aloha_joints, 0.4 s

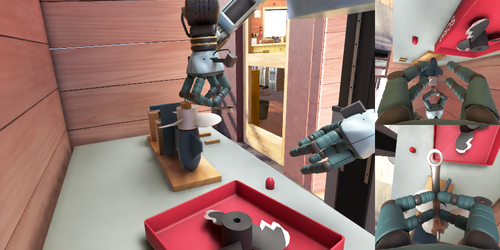R joints 45 19 -65 102 49 -103 46, 395 -31 214, 0 0 -100, 92 38 0, 3, tips 19 -11 110, 19 8 109, -19 8 109, -19 -12 110. L joints -32 75 -35 124 -108 -5 48, 271 166 146, 48 -67 -57, 81 58 0, 34, tips 19 25 131, 19 -25 131, -19 -25 131, -19 25 131. Torso joints 839. Base. Camera 605 536 355, -26 -92 -29, -96 29 -7
[-0.567, 1.303, -0.612, 2.170, -1.880, -0.086, 0.829, 0.30, 0.019, 0.025, 0.131, 0.019, -0.025, 0.131, -0.019, -0.025, 0.131, -0.019, 0.025, 0.131, 0.784, 0.335, -1.141, 1.773, 0.858, -1.793, 0.802, 0.03, 0.019, -0.011, 0.110, 0.019, 0.008, 0.109, -0.019, 0.008, 0.109, -0.019, -0.012, 0.110, 0.839, 0.000, 0.000, 0.000]

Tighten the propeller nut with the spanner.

[-0.545, 1.306, -0.630, 2.165, -1.890, -0.085, 0.846, 0.30, 0.019, 0.025, 0.131, 0.019, -0.025, 0.131, -0.019, -0.025, 0.131, -0.019, 0.025, 0.131, 0.790, 0.312, -1.123, 1.724, 0.851, -1.785, 0.833, 0.00, 0.019, -0.002, 0.103, 0.019, -0.003, 0.100, -0.019, -0.002, 0.100, -0.019, 0.003, 0.099, 0.839, 0.000, 0.000, 0.000]
